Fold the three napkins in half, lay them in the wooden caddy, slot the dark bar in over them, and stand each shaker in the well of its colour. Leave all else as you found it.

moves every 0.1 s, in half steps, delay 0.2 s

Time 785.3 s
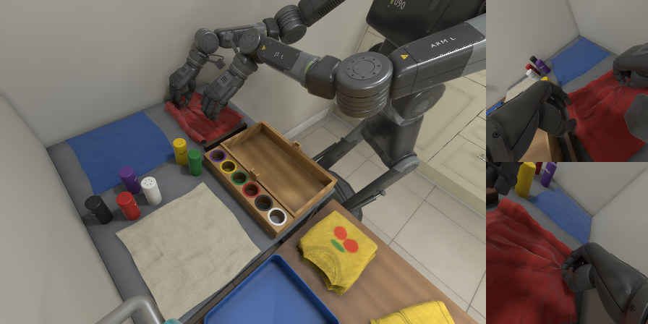C551 R462652436497600498424496435000t517546621i521560625m504558625r487554622l472556609e552598483 L492633406493599510580500560031t515476624i521429625m504430626r487429622l473427609e567571357

Ri499481493m500491496r500499500
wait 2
Rt501522489m500491496l500499500
Rr500499500
Rm501490496
R506502502500500500500t501522488i497480492
R506500502497500501500 Lt500501500i500499500m500499500r500499500l500499500
L503500499500498500500
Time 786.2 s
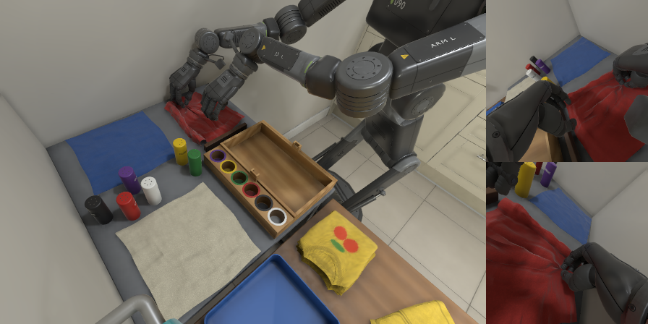C551 R462652436497600498424496435000t518546621i522560626m504557625r487552622l472554609e552598483 L492633406493599510580500560031t515476624i521429625m504430626r487429622l473427609e567571357

R504498500498500503500l501499500 L503500499498498499500t500502500i500499500m500498500r500498500l499498500
R503496502497500505500 Li500499500r500499500
R503494502497500505500 L503500499t500502500i500498500m500498500r500498500l500498500
R503492502496500507500 L503502499r500499500l500499500
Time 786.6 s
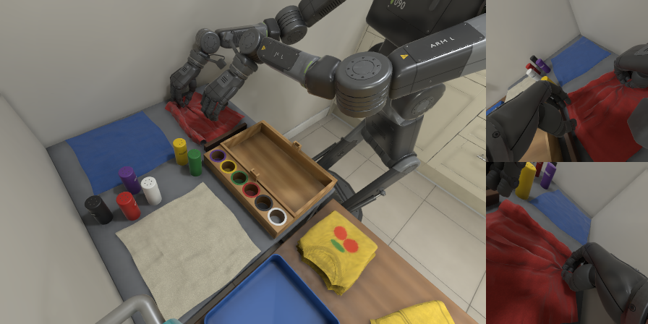C551 R462652436496600496424494435000t517546621i519561626m504555625r487552622l472554609e553598484 L492633406493599509579500561033t515477624i521429625m504429626r487428622l473426609e567571358

R503490499495500508500t503523488r500499500 L503504499498498499500t500502500i500498500m500498500r500498500l500498500
R503490499493500507500 L503506499l500499500
R504492500493500507500 L503506499498498499500t500503500i500498500m500498500r500498500l500498500
R504494500492500509500i501479492 L503508499498500499500
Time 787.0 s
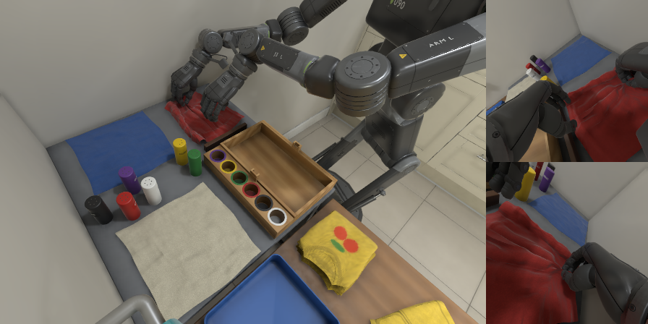C551 R462651436491599493424489435000t517546621i519560626m504555625r487552622l473553609e555600486 L492634406494599509579500561037t515479624i521427625m504427626r487426622l473424609e567572358

R504494500492500509500m500491496 L503508499497500498500t500502500i500498500m500498500r500498500l500498500
R504496500492500509500 L503512499
R504494500491500511500l500499500 L503514499497498501500t501502500i500498500m500498500r500498500l500498500
R507496500491500511500t503524487r500499500 L503518499497498501500
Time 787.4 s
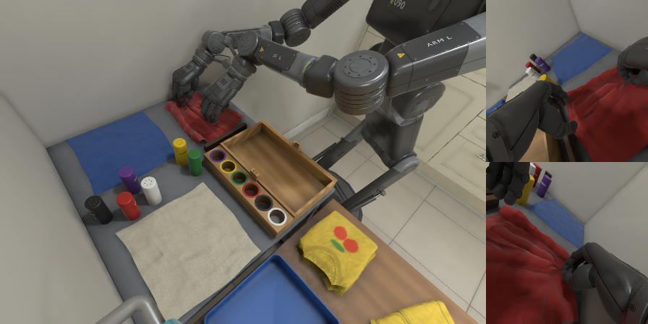C551 R463651436486598487425481436000t517546621i519560626m504555625r487551622l473553609e558602488 L492636406495600507579500562042t514482624i521424625m504424626r487424622l473422609e567572360

R506496502491500511500 L503520502t500502500i500498500m500498500r500498500l500498500
R506496502492500512500i501478491 L503522499497500498500t500502500
R506496502491500511500 L503522499t500502500i500498500m500498500r500498500l500498500
R506496502491500511500 L503522499496498500500i500499500
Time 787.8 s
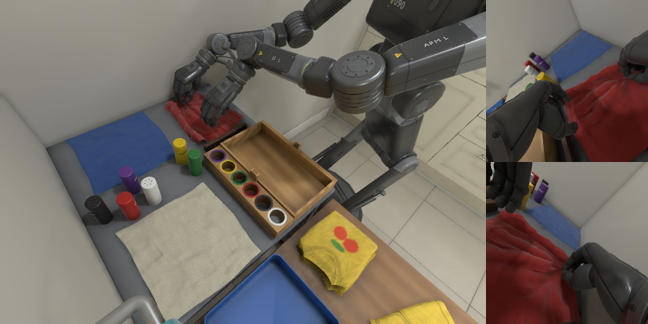C551 R463650436479596481427472438000t517547621i519560626m503554625r487551622l473552609e562604489 L492640407495600505578501563046t515484624i521422625m504422626r487422622l473420609e567574363

R505498503492500509500 L503522499t500502500i500499500
R505496503495500508500 L503520499t500501500l500499500
R505498503496502507500 L501518498498500499500t500501500i500499500m500499500r500499500
R504496500496500507500 L503514499
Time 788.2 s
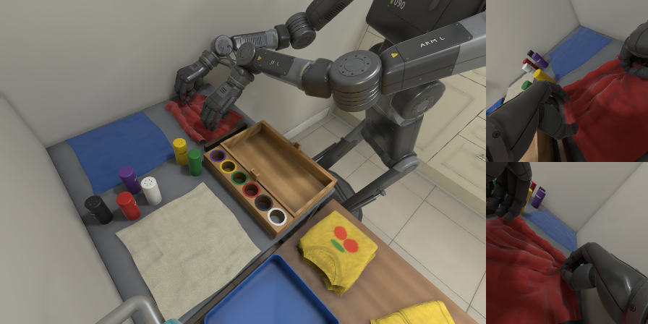C551 R463650437472593476429463440000t518547621i521560626m503553624r487550622l473552609e565605491 L492645407496600503577501563050t515486624i521421625m504420626r487420622l473418609e568576367

R504498498495500504500 L503508499
R503498499
L503500499
R503496499
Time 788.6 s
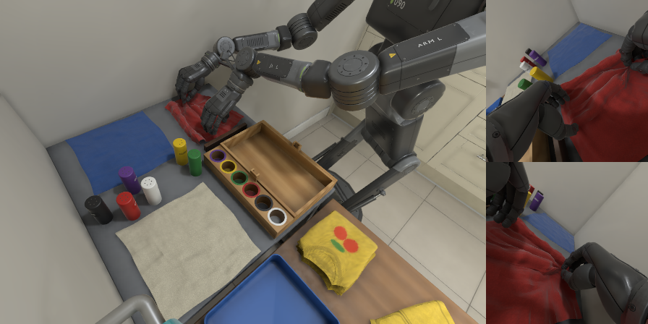C551 R463650437468591473431458441000t518547621i521560626m503553624r487550622l473552609e566606492 L492648407497600502577501563051t515486624i521420625m504420626r487420622l473417609e569577369

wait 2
L501498498
L501500498
L504504498
L504506498m500501500
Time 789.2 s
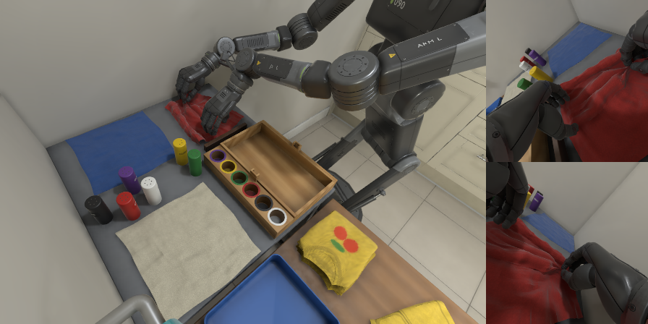C551 R464650437468591472431458441000t518547621i521560626m503553624r487550622l473552609e567606492 L492648407497600502577502563051t515486624i521420625m504420626r487419622l473417609e569577369

L504508498498500499500
L502508497t500499500r500501500l500501500
L503508499i500501500
L503508499m500501500
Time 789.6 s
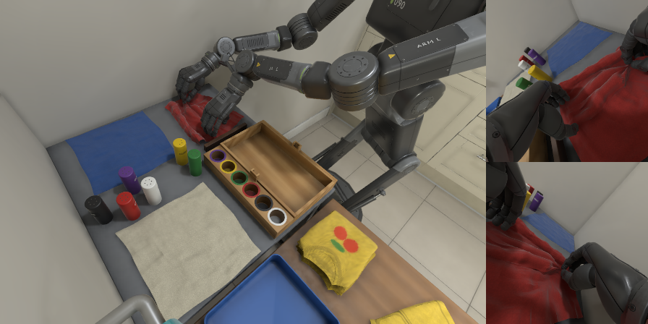C551 R464650437468591472431458441000t518547621i521560626m503553624r487550622l473552609e567606492 L492650406497600501577501563051t515486624i521420625m504420626r487419622l473417609e569577370

L503508499
L502508497498500499500
L502506497
L504506498
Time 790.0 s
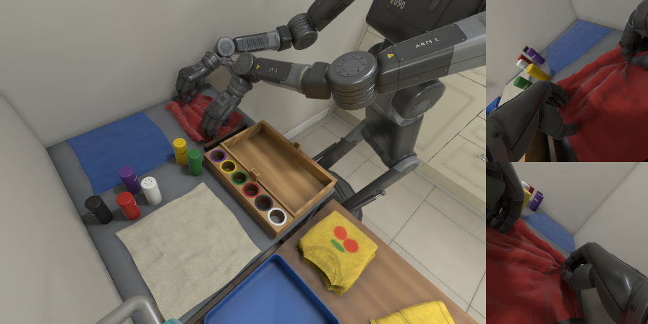C551 R464650437468591472431458441000t518547621i521560626m503553624r487550622l473552609e567606492 L492652406497600501578501563049t515486624i521421625m504421626r487420622l473418609e569578371

Lm500499500
hold
Lt500497500i500501500m500501500r500504500l500504500
Lt501490499i500505499m500503499r500507500l500507500
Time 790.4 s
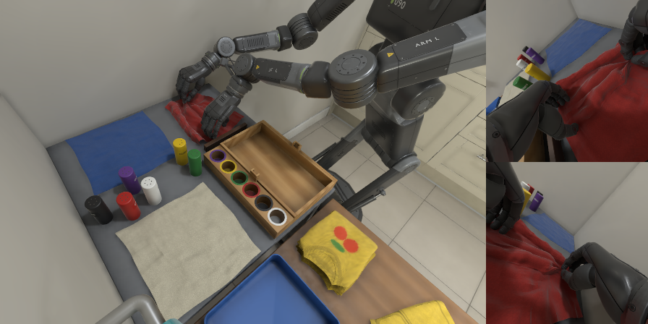C551 R464650437468591472431458441000t518547621i521560626m503553624r487550622l473552609e566606492 L492652406498600500578501563050t515486624i521421625m504421625r487420622l473418609e569578372

Lt501484498i500508499m500505499
Lt501481497i500508499m500506499
L502504494499498502500t502478496i499508499m500506499r500502500l499502500
Lt501486498m500505500r500504500l499504500
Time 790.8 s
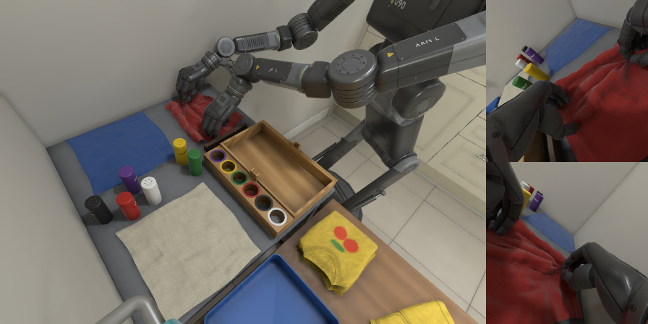C551 R464650437468591472431458441000t518547621i521560626m503553624r487550622l473552609e566606492 L492653407498600501578501563040t515481624i521427624m504425624r487427622l473425609e569578373

Lt500497500i500503500r500506500l500505500
Lt499504502i500501501m500503501r500506500l500506500
Lt499506502r500505500l500505500
Ll500504500
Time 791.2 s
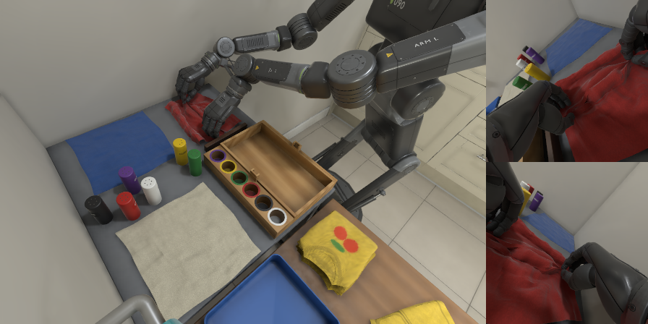C551 R463650437468591472431458441000t518547621i521560626m503553624r487550622l473552609e566606492 L492653406497600500577502563019t516466622i521433624m504430624r487432622l473429609e570578373

Lt500504501i500499500r500501500l500501500
Lt500507501i500496500m500499500r500496500l500496500
Lt499511502i500493501m500496501r500491500l500491500
Lt499512502i500494501m500495501r500491500l500491500
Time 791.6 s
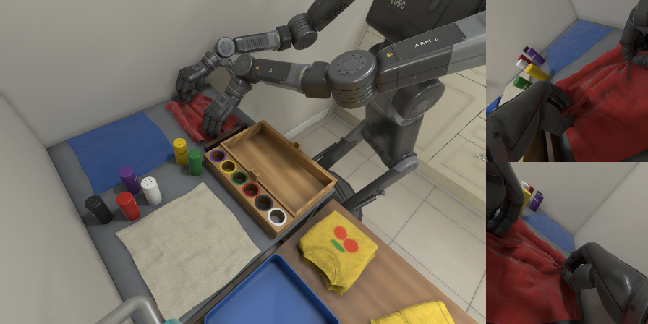C551 R464650437468591472431458441000t518547621i521560626m503553624r487550622l473552609e567606492 L492653406497600500577502563022t516469623i521433625m504431625r487435622l473433609e570578373

Lt499513502i500496501m500495501
Lt499514501i501497500m500496500
Lt499514501i501497500m500496500
Lt499514501
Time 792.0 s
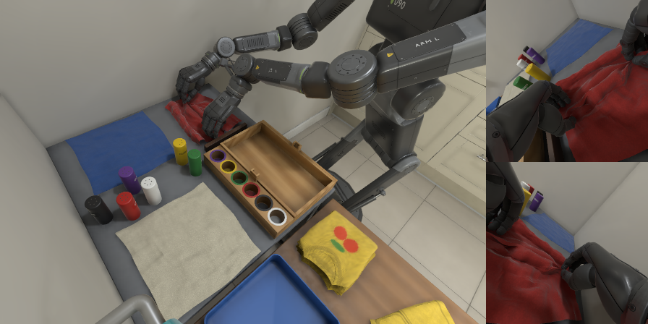C551 R464650437468591472431458441000t518547621i521560626m503553624r487550622l473552609e567606492 L492653406497600500577502564031t516473624i521427626m504427625r487426622l473424609e570578373

Lt499513501i499500500m500499500
Lt499513501i500501500m500501500
Lt500504501i500501500m500499500r500503500l500503500
Lt500493500i500504500m500502500r500504500l500504500
Lt501485497i499508498m500504499
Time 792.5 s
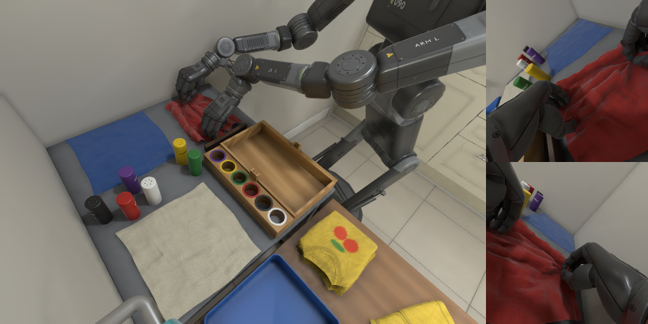C551 R464650437468591472431458441000t518547621i521560626m503553624r487550622l473552609e566606492 L491653406497600500577502564039t515480624i521425625m504424625r487426622l473424609e569578372

Lt502480496i499510498m500506499r500502500l500502500
Lt502486497r500503500l500503500
Lt500498500i500502500r500504500l500504500
L506502499t499505502m500503501r500504500l500504500
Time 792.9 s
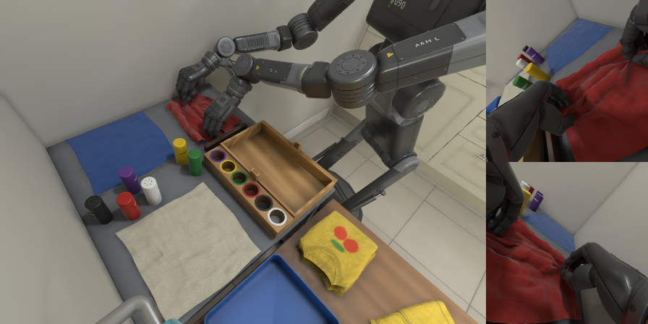C551 R464650437468591472431458441000t518547621i521560626m503553624r487550622l473552609e567606492 L492653406497600500577502564017t516463621i520434624m504428624r487430622l473428609e570578373

Lt499506502i501498501r500503500l500503500
Lt499505502m500502501
Lt499507501i500497501m500501500r500498500l499498500
Lt499509502i500495501m500500501r500495500l500495500
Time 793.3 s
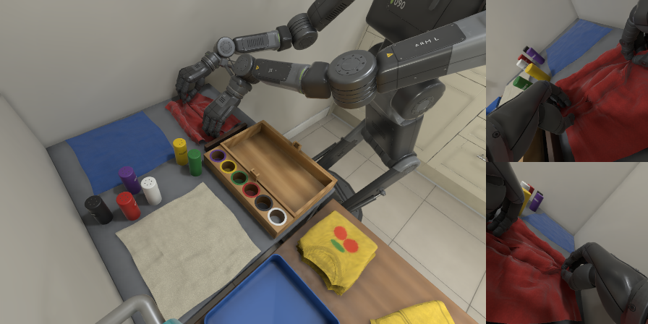C551 R464650437468591472431458441000t518547621i521560626m503553624r487550622l473552609e567606492 L492653406497600500577502563020t516467623i521434624m504429625r487434622l473432609e570578373

Lt499510502r500494500l500494500
Lt500511502i500495501
Lt500512501
Lt500513501i500499500m499499500
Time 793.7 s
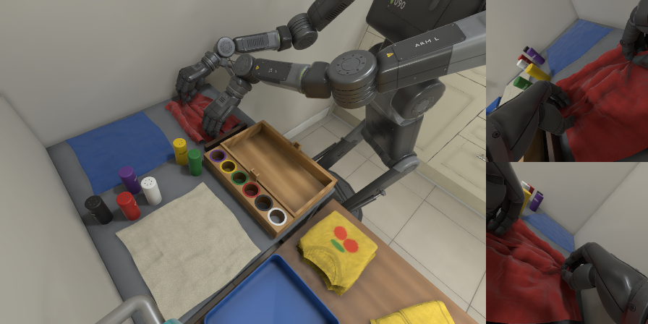C551 R464650437468591472431458441000t518547621i521560626m503553624r487550622l473552609e567606492 L492653406497600500577502564025t515470623i521430625m504429625r487429622l473427609e570578373

Lt500512501
Lt499509501i500502500m500501500r500501500l500501500
Lt500501501r500506500l500505500
Lt500493499i500505499m500502499l500506500
Lt501487497i500508498m500504499
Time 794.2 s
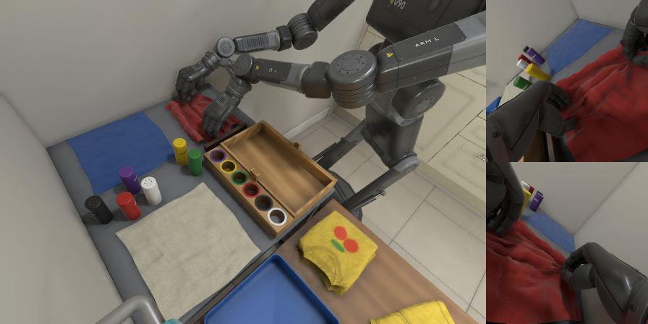C551 R464650437468591472431458441000t518547621i521560626m503553624r487550622l473552609e566606492 L491653406497600500577502564031t515475623i521429625m504429625r487428622l473426609e570578373

Lt501482495i500510497m500505498r500503500l500503500
Lm500504499
Lt500495499i500504500m500503500r500503500l499503500
Lt500503502i500500501m500502501
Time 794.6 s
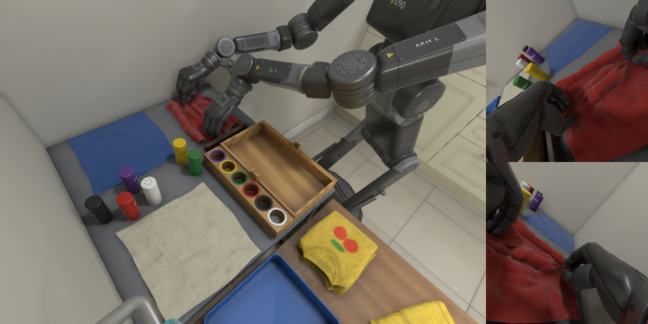C551 R464650437468591472431458441000t518547621i521560626m503553624r487550622l473552609e566606492 L492653406497600500577502564014t516464621i521437624m504433624r487434622l473432609e570578373

Lt500505503r500502500l500503500
Lt500505502m500502501r500503500l500503500
Li500499501
Lt499503501i500499501l500502500
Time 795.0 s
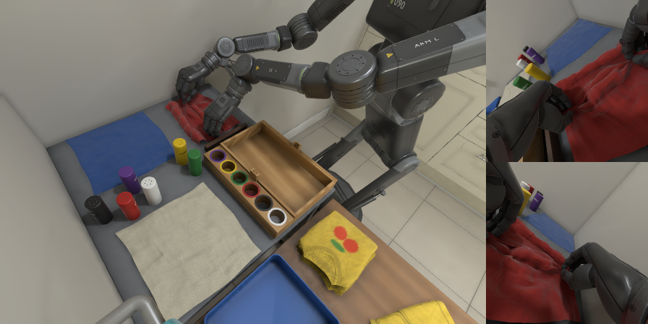C551 R464650437468591472431458441000t518547621i521560626m503553624r487550622l473552609e567606492 L492653406497600500577502563009t516461621i521440624m504434624r487437622l472435609e570578373

L507502500500500500500t500499500i500501500m500503500r500501500
Lt500495499i500503500m500504500
Lt501489496i500506498m500506498r500501500l500501500
Lt501488496i500507498m500507499r500502500
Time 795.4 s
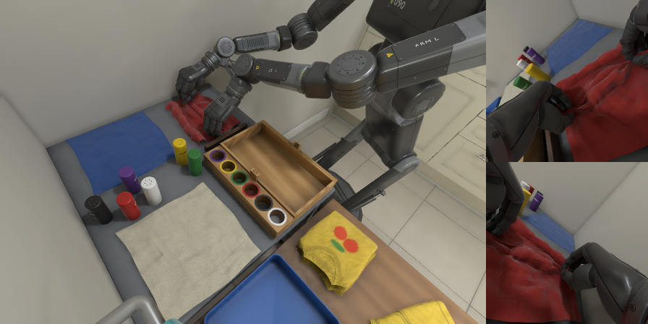C551 R464650437468591472431458441000t518547621i521560626m503553624r487550622l473552609e567606492 L492653406497600500577503563012t516464623i521439624m504435625r487440622l473438609e570578372

Lt501488495i499507497m500507498l500502500
Lt501490496r500502500
Lt502484493i499510496m500507498l500502500
L504500500
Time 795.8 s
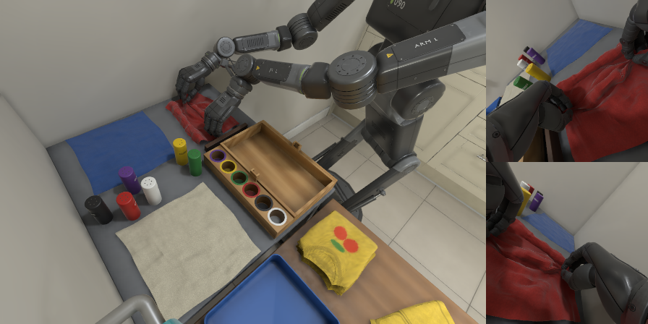C551 R464650437468591472431458441000t518547621i521560626m503553624r487550622l473552609e567606492 L492653406497600499577503563001t516457620i521443624m504439624r487442622l473439609e570579372

L504500500500500500500t502481491i500513495m500506498r500501500
Lt503480490i500515495m501506498r500502500l500502500
L503500499
L503500499t502479489i499516494m501507497r500502500
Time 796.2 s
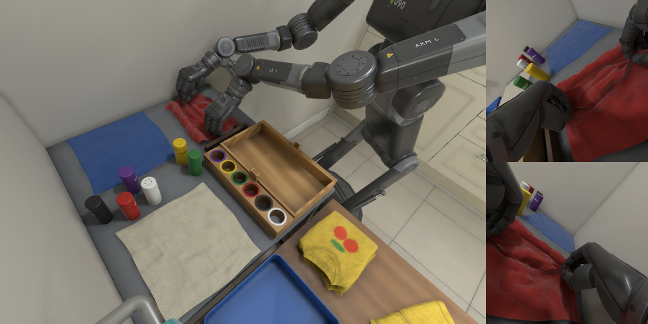C551 R464650437468591472431458441000t518547621i521560626m503553624r487550622l473552609e567606492 L492653406497600499577503563000t516456621i520442624m504442624r487443622l473441609e570579372

L503500499500500500500t502478489i499516494l500502500
Lm500507497
Li499517494r500501500
L503500499m500508497
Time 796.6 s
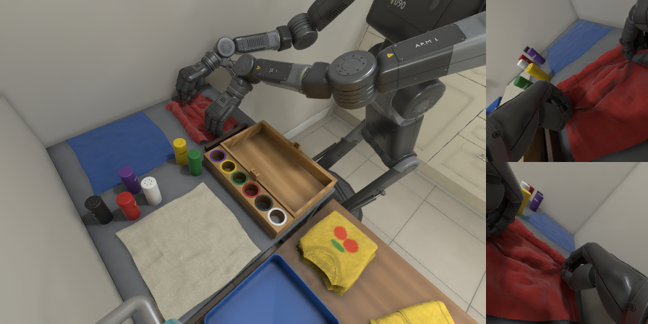C551 R464650437468591472431458441000t518547621i521560626m503553624r487550622l473552609e566606492 L492653406497600499577503563000t516456621i521442625m505442624r487445622l473443609e570579372

Lt503477488i499517493r500501500
Li500518493m500508497r500501500l500501500
Lt503476488r500501500
Lr500501500
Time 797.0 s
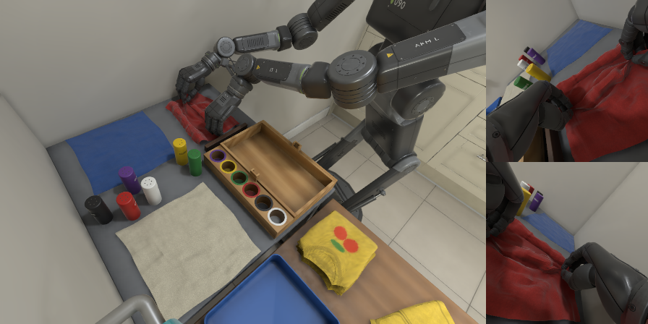C551 R464650437468591472431458441000t518547621i521560626m503553624r487550622l473552609e566606492 L492653406496600499577503563000t516456621i520442625m504443624r487446622l473444609e570578373

Lm501507497r500502500l500501500
Lt502477488i496519492l500502500
hold
L503498499
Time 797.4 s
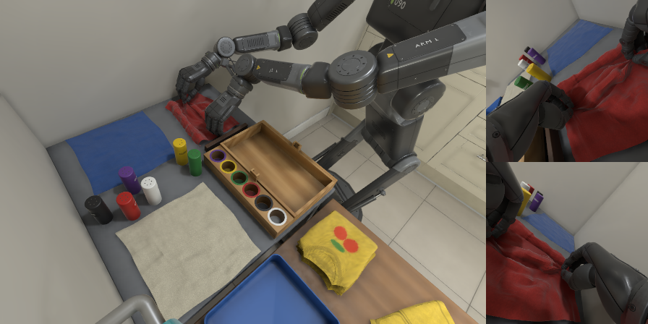C551 R464650437468591472431458441000t518547621i521560626m503553624r487550622l473552609e566606492 L492653406497600499577503563000t517455621i524442625m504447623r487448622l473446609e570578372

R503494499 L505494496t503477488
R504492498 L505490496e496492495
R504490500 L504486498e494490494
R504490500 L503482499e494490494
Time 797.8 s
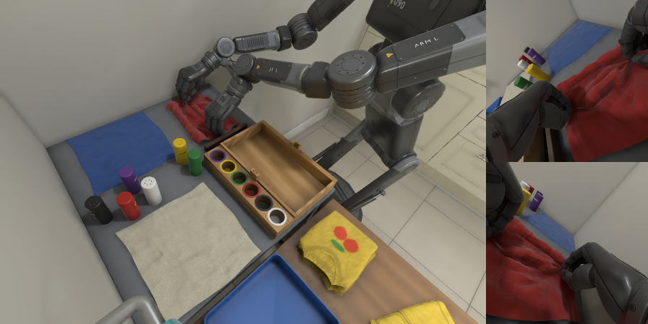C551 R464649437468591472431458441000t518547621i521560626m503553624r487550622l473552609e567606492 L492652406497600499577503563000t517454621i518441626m504447623r487449622l473447609e570578372

R504490500 L503480499
R504486500 L501478498
R504484500 L503478499
R504484500 L503478499
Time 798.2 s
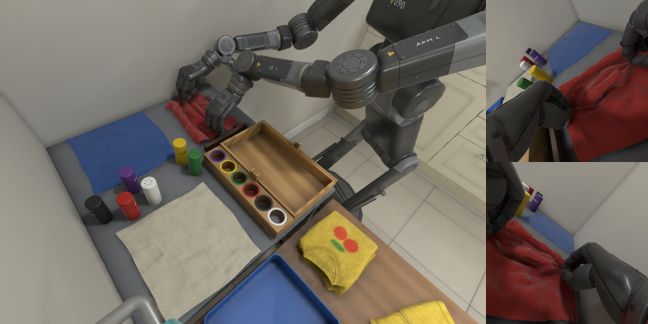C551 R464648437468591472431458441000t518547621i521560626m503553624r487550622l473552609e567606493 L492650406497600499577503563000t517454621i518441626m504447623r487449622l473447609e569577370

R504484500 L504478500
R506482502 L503478499502500501500
R506482502 L504478500
R506482502503500499500 L506480499
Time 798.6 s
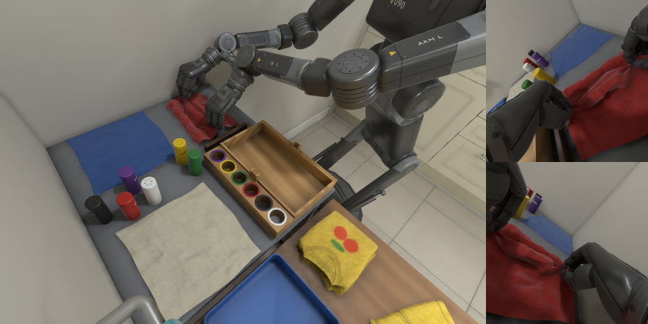C551 R464646438468591472431458441000t518547621i521560626m503553624r487550622l473552609e567606494 L492646406497600499577503563000t517454621i518441626m504447623r487449622l473447609e568575368

R506482502 L506482502503500499500
R506484502 L506484499
R506484502 L504484500
R503486502 L504486500
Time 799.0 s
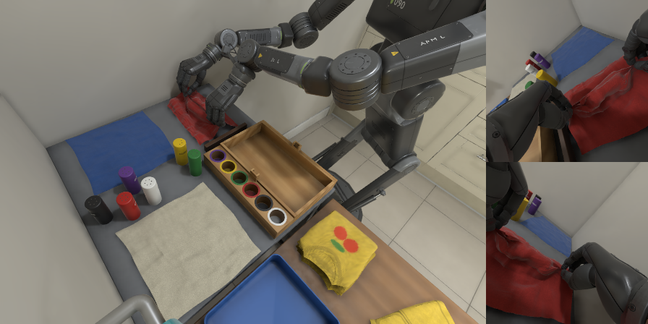C551 R465642438469591473430459441000t518547621i521560626m503553624r487550622l473552609e568606495 L493642407496600500577503564000t517454621i518441626m504447623r487449622l473447609e567574366

R502488501 L504488500502500501500
hold
hold
hold
